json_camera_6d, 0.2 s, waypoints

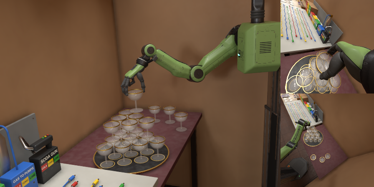R -27 -10 1522, 11 97 19, -93 17 -32, 77, tips 14 1 125, 24 93 126, 6 94 125, -10 43 56. Base. Camera 774, -8 -96 -28
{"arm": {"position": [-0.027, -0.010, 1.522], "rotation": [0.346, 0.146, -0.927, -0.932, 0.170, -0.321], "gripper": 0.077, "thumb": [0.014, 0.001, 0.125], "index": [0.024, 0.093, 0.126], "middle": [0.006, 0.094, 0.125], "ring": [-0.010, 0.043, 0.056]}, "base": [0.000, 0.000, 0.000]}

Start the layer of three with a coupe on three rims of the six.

{"arm": {"position": [-0.025, 0.011, 1.526], "rotation": [0.351, 0.146, -0.925, -0.930, 0.169, -0.326], "gripper": 0.063, "thumb": [0.014, 0.017, 0.125], "index": [0.023, 0.085, 0.126], "middle": [0.006, 0.084, 0.124], "ring": [-0.010, 0.042, 0.056]}, "base": [0.000, 0.000, 0.001]}
